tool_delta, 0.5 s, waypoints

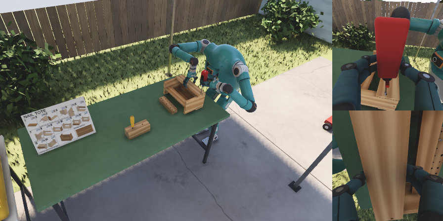R 272 1199 1638, -5 100 -3, -83 -6 -55, 80, tips 0 -53 145, 12 44 147, -12 45 147. L 358 1045 1500, -64 22 73, 75 0 66, 35, tips 0 27 145, 12 -25 145, -12 -25 145. Base. Camera 1359, 3 68 73, 100 -5 0

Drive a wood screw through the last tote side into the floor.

R500502500500500499485t500512500i500490500m500490500 L496500501499499500485t500461481i500533485m500532486 B500500500
